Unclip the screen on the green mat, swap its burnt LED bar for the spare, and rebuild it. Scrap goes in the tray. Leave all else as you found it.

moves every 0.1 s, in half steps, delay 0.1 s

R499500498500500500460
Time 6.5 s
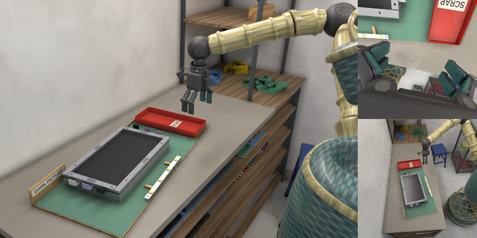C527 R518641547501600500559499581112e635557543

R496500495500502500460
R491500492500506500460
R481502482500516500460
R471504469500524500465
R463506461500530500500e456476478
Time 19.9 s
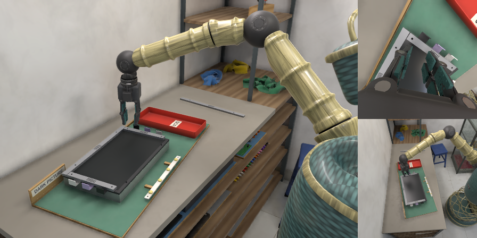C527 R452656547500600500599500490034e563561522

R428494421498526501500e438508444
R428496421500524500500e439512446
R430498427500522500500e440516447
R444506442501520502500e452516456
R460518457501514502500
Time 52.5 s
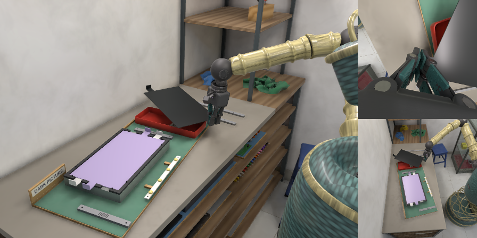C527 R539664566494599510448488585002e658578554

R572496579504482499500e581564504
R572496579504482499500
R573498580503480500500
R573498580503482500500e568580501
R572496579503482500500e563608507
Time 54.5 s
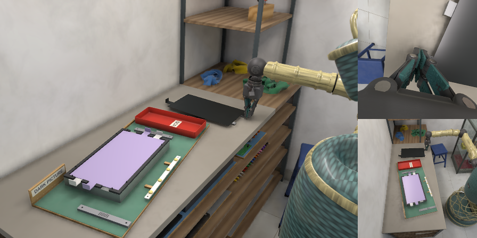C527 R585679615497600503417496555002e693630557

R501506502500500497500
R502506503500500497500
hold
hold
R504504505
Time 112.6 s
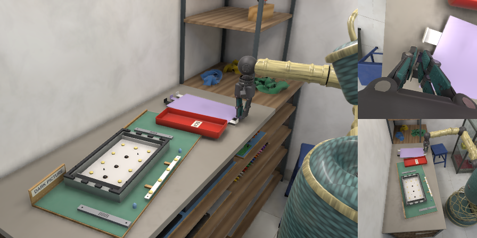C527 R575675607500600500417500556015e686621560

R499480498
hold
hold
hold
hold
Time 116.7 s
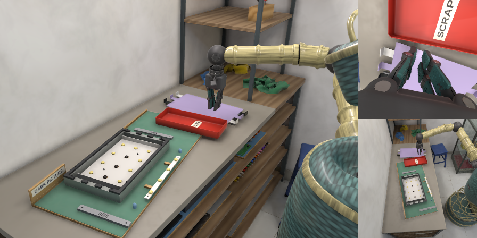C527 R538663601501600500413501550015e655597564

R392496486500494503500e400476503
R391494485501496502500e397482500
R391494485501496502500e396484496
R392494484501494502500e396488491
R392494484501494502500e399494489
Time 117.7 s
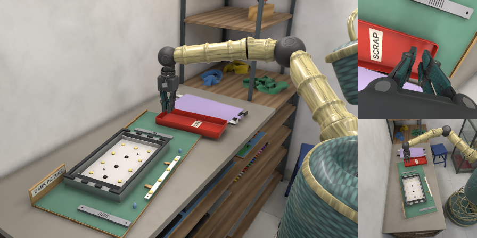C527 R488664594501600500409501543015e603589561

hold
hold
R502500499
R502500499
hold
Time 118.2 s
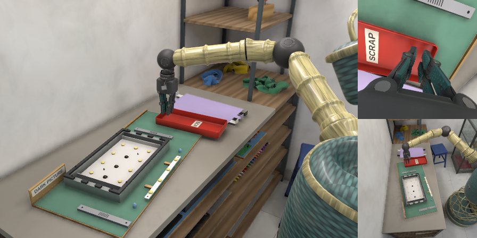C527 R488667594500600500409500542015e602590561

hold
hold
R500500500
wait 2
R502498499
hold
R499504498
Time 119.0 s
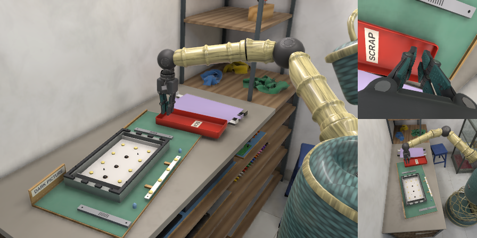C527 R488667594500600500409500543015e603590561

R497512500
R497522500
R496530498
R493532498
R490528500e494518505
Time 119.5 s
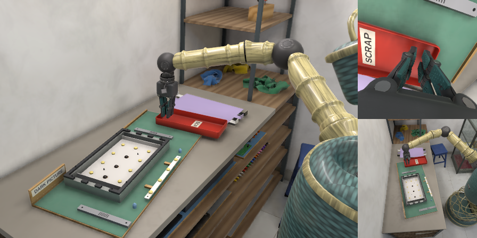C527 R488671594500600500409500543015e601592561

R487518500
R484510499
R480500500
R479498498
R474498499
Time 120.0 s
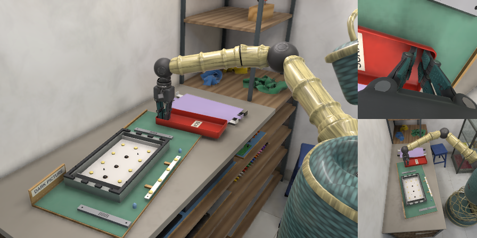C527 R484676594500600500409500542015e597595562

R468500501
R463500501
R460500500500502500500
R460500500
R460500500
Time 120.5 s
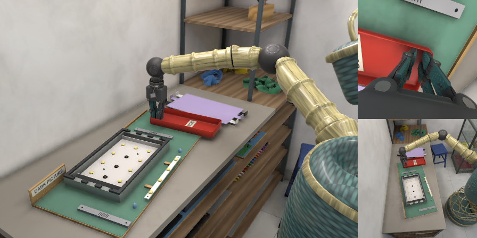C527 R475676594500600500410500543015e588596559

R458500501
R458500501501502502500
R463500501e463516491
R467500500e464518492
R476500501
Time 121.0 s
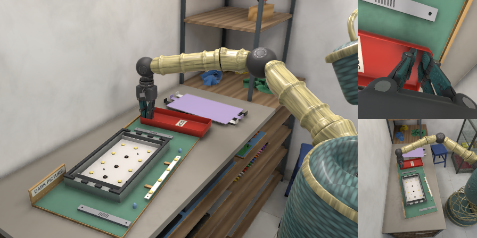C527 R464676595500600500410500544015e577599556

R486500501
R497494500
R504486499
R506470498
R503460498
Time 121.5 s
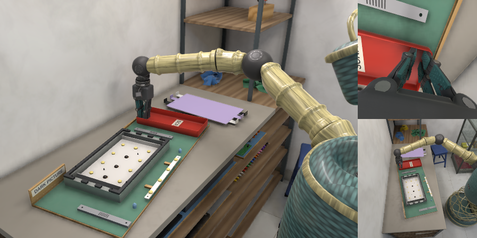C527 R461674595500600500410500544015e574600554

R502464499
R500476500
R500488500
hold
hold
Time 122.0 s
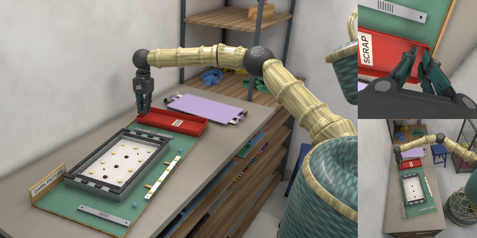C527 R462667595500600500410500544015e574597553

R499488498
R499474496500502500500
R497464482500506500500
R493464468500512500500
R488476444500520500500e501478492
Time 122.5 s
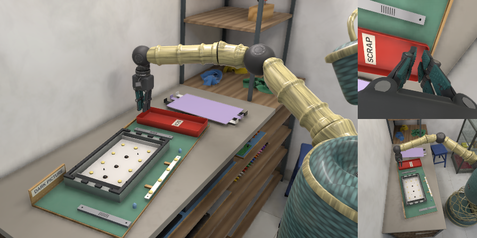C527 R461663594500600500411500546015e574594552

R481490422499528498515e499478488
R478498408499534498500e495472484
R475498401500536500500e492466479
R477498397500538500500e488468477
R477498400500538500500
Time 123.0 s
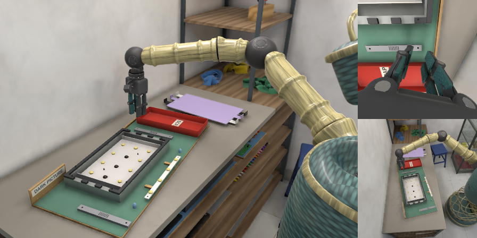C527 R456660572500600500427500568030e574586548

R476500402497536500500
R477498400497536500500
R477498400500536500500e477470467
R477498400500536500500e475474466
R477498400497538500500e471472462
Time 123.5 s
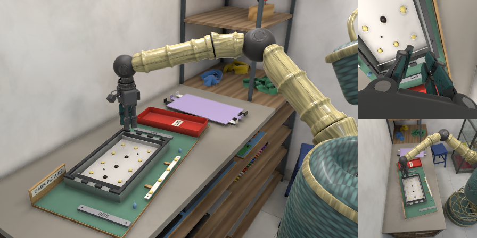C527 R450659545500600501455499589030e568577539

R477500400497538500500e470472457
R475498401500536500500e469472453
R477498400500536500500e467472450
R477498400498538501500e466472448
R477498400498536501500e466474445
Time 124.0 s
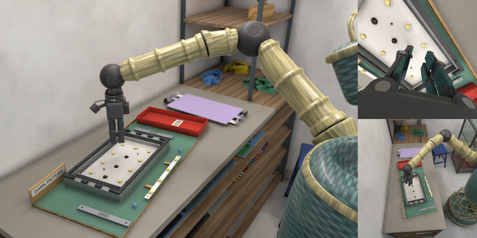C527 R444659517500600501489499599030e560569527

R476498402500536500500e464476442
R477500400499536498500e464478439
R478498401497536500500e466478438
R480500407498534501500e467482440
R483508425500528500500e473490450
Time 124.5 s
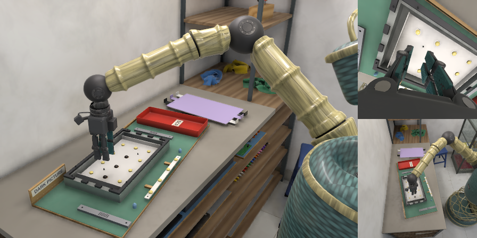C527 R438659490500600500524500597030e550562510

R486518445500520500500
R493524470498512501500
R498524487
R500514497
R500504500500500500500
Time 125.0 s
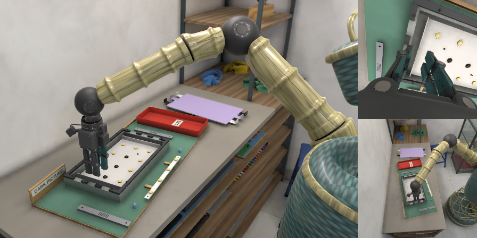C527 R435664477500600500540500592030e544561501

hold
hold
R500500500
hold
R500500500
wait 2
R500510500500500500483
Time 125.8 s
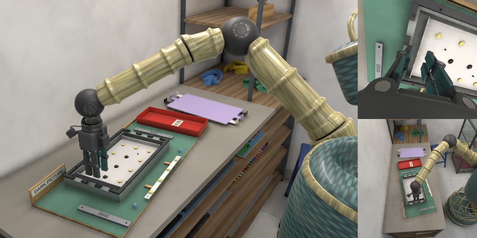C527 R435665477500600500540500592030e544562501

R500520500
R500530500
R501536502
R501536502
R500530500e490514507
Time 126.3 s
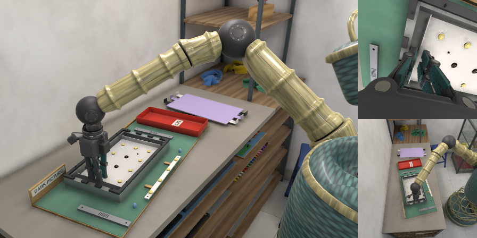C527 R435672477500600500540500592013e542564502

R499518498
R500508500
hold
hold
R500500500500500500487
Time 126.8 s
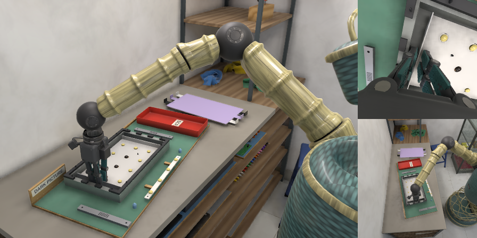C527 R435675477500600500540500592013e541566502

hold
hold
hold
R502498499
R502494499
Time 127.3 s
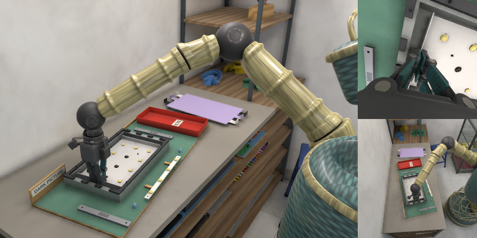C527 R435675477500600500540500592002e541566503

R500488500
R500486500
R500486500
hold
hold
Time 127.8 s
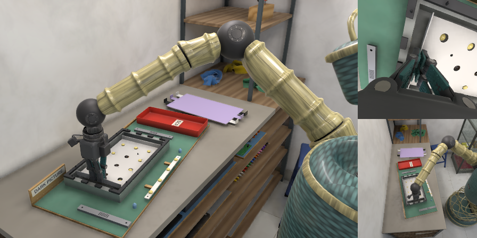C527 R435673477500600500540500592002e542564502

R500500500
hold
R500498500
R501490502
R502476503
R505454506
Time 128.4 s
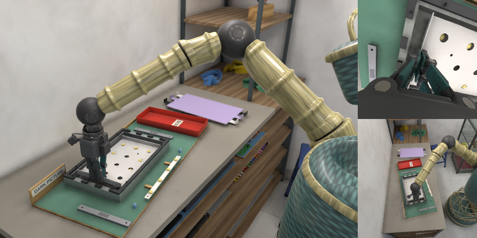C527 R435671478500600500540500592002e542564502

R506436511e524480505
R508424517e529478508
R511418524e533474507
R513418530e534474509
R516422538e535476513
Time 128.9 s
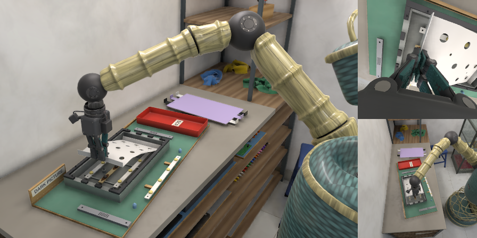C527 R437652483500600500540500592002e549558504

R521428544e536478515
R523432550e538480517
R524440552e534486519
R523450553e533488520
R521460552e530490520
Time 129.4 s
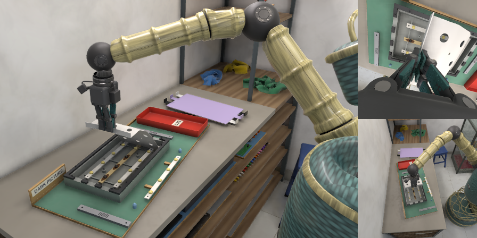C527 R443633496500600500540500592002e560552508

R522462549e529492518
R519454541e525492514
R515444534e522490506
R515438526502496499500e521488502
R520436527502492499500
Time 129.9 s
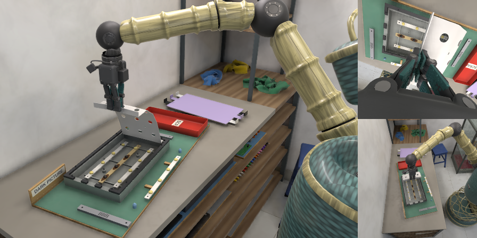C527 R448620507500600500540500592002e567549513

R532450546500486500500
R545470566500480500500
R554488582500476500500e554510552
R559498585500472500500e557518559
R561502587500472500500e558518554
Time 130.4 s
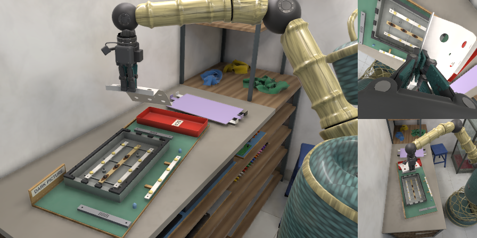C527 R459611524499600500523500597002e579549520

R561498587502472499500e557518549
R561498587502472499500e555520549
R561500587502472499500e554522545
R562502589502472499500e554524542
R562500589502472499500e553524540
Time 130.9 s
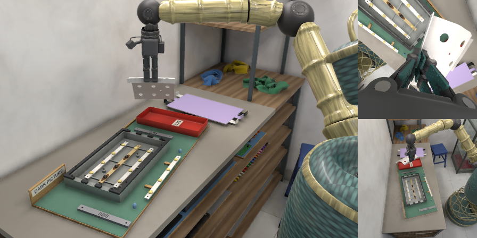C527 R476611549500600500495500600002e595554535

R561498587500472500500e549524538
R559500588500472500500e547526535
R560500590502472499500e545528533
R561500587502474499500e543528530
R561500587502474499500e540526527
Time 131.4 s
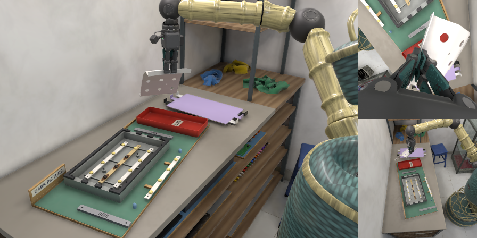C527 R493611573500600500469500595002e609562545

R561500587502472499500e539526525
R561500587502472499500e535526523
R561500587502472499500e533528520
R559500588502472499500e530526517
R561500587502472499500e526524518
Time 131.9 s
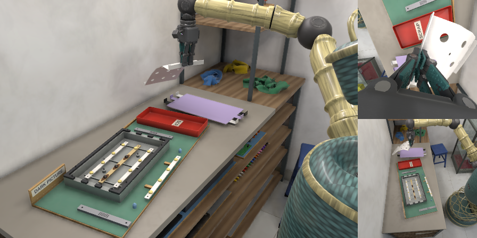C527 R510611598500600499445500583001e619570552

R559498585501472502500e523524518
R561498587503472500500e516524515
R561500587502472499500e511524514
R555504583502474499500e505522514
R549516571502478499500e507522512
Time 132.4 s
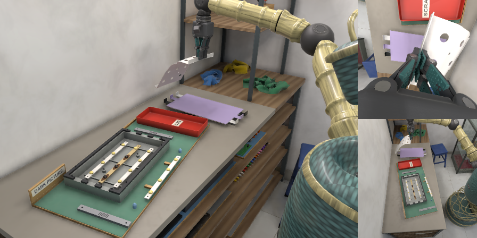C527 R527611623500600499424501565001e625577557

R541534557503482500500e511526514
R525558534503488500500e519528516
R514572512502494499500e528528514
R520566493e544526512
R530554477
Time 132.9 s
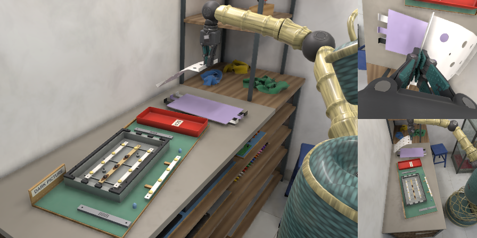C527 R535625633501600500417500556002e629584561

R541542469
R546536468
R547540467498500501500
R549548465
R549556465e570538503
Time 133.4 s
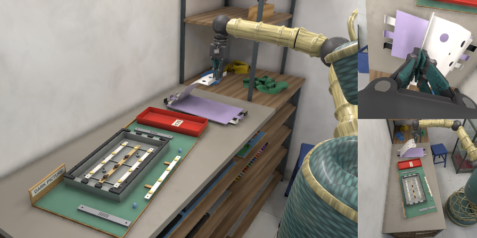C527 R547638625500600501417499556002e648590562

R545564466e565546503
R540572470e555544503
R535576476e547542502
R527578480e540544503
R522580483
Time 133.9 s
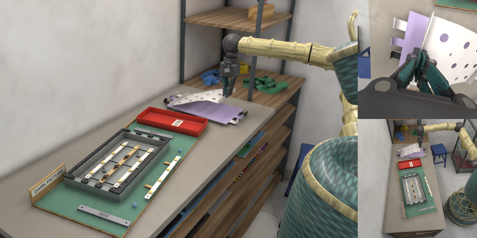C527 R558657618500600500417500556002e665601563

R518570487
R512556489
R507544492
R504536495
R502522496
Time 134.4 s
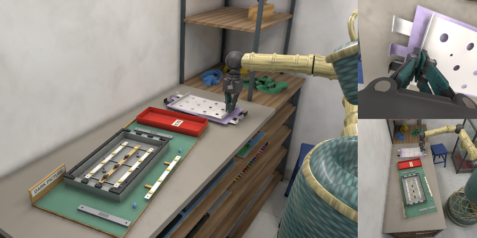C527 R562674615500600500417500556002e671609563

R502512499
hold
R499502498
hold
hold
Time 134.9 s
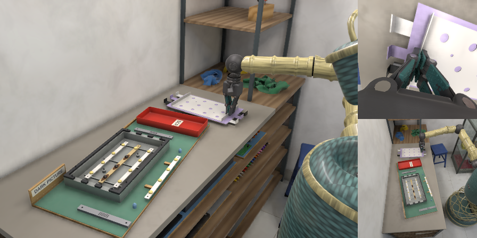C527 R562677615500600500417500556002e671610564

R502498499
R502498499500500500510
R499498498500500500507
hold
hold
R500496500
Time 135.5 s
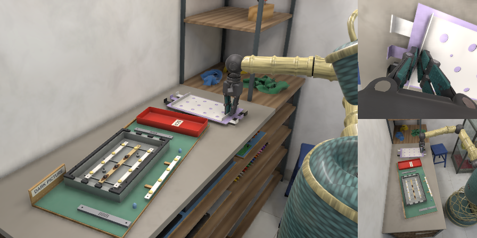C527 R562677615500600500417500556013e671610564

R500488500
R499478498
R500474497
R499476498e500500500
R499486498
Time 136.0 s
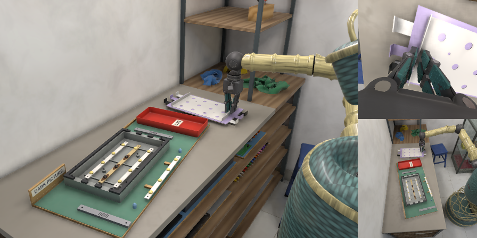C527 R562673615500600500417500556013e671609563

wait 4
R499498498
hold
hold
R499486498
R496472495
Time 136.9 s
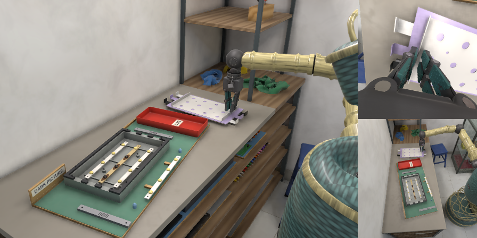C527 R562672615500600500417500556013e671609563

R485460484
R470458470500498500500
R447470450
R431486435499498498519e456472505
R420494427500496500500
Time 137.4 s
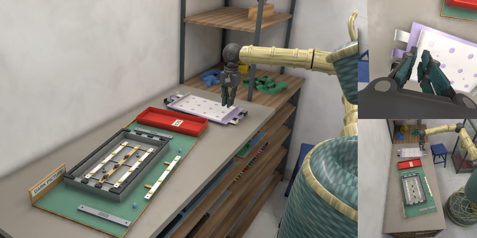C527 R556663609499600500416500555013e667604563

R419498426500496500500
R422498426500496500500
R422498426500496500500e438470501
R419496426498496501500e436472501
R419496426e433470498
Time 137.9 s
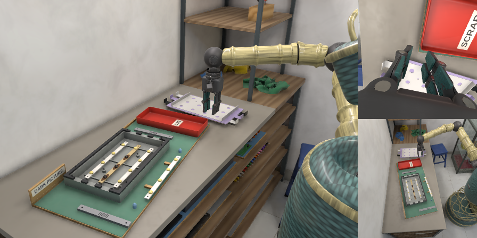C527 R534663589501600500414500552032e651594564

R419496426498496501500e431470495
R421498425e427472493
R421498425501496502500e426472491
R419496426501496502500e423474488
R419498426e419476486
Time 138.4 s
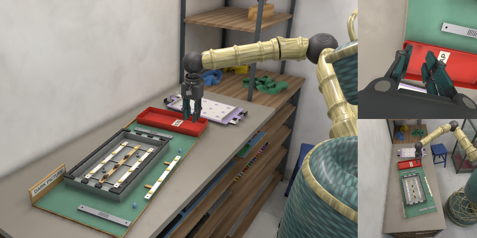C527 R512662568500600500413500549032e631586562

R419498426498496501500e420478483
R422496426e418480481
R421496425498496501500e419484479
R419496426e416486475
R422500426500496500500e417488473
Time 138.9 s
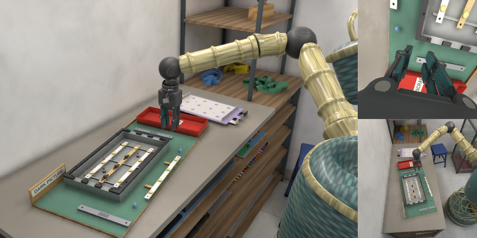C527 R490661548500600500411500546032e608579557

R422498426501496502500e417488470
R420496427501496502500e417492467
R419496426e415494464
R421498425498496501500e417496460
R422498426e419500459
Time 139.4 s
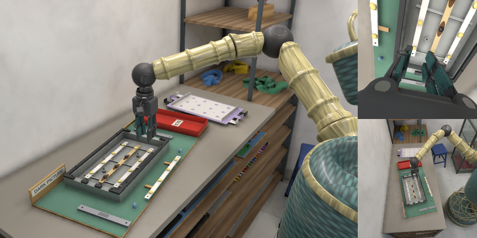C527 R468661527501600500410500543032e584577547

R425500431501498502500e421504459
R439508443501496502500
R456518458
R476522478
R490524490
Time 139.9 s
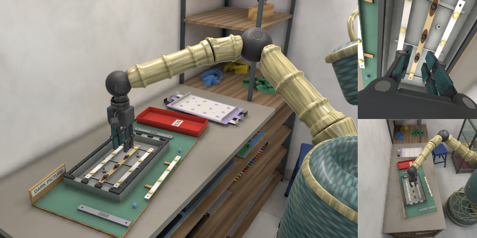C527 R450663511500600500408500540032e564578537

R498516497
hold
hold
hold
hold
hold
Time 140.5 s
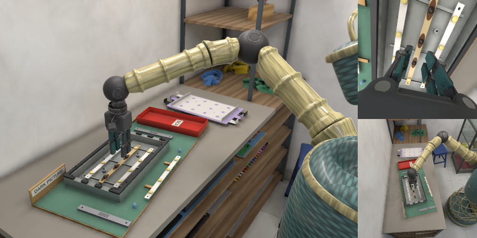C527 R449666509500600500408500540032e562579537

R501500502
hold
hold
hold
R499510498500500500495
R500522500
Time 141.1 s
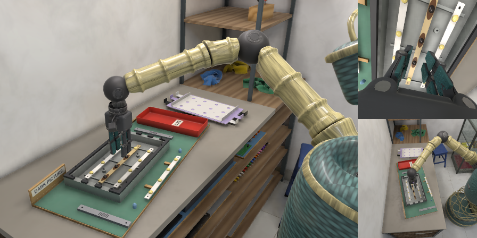C527 R449666510500600500408500540032e563579537

R500536500
R500542500e492522509
R500540500
R500534500
R499520498
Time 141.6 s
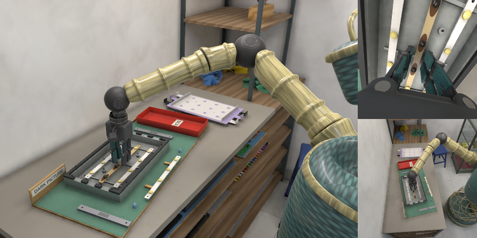C527 R449676510500600500408500540027e561583538

R499510498
hold
hold
R500498500500500500482
hold
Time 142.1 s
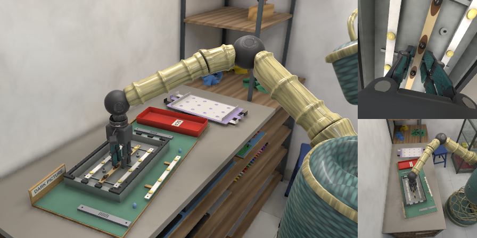C527 R449679510500600500408500540027e560584538

hold
hold
hold
R500494500500500500494
R500490500
R502484499
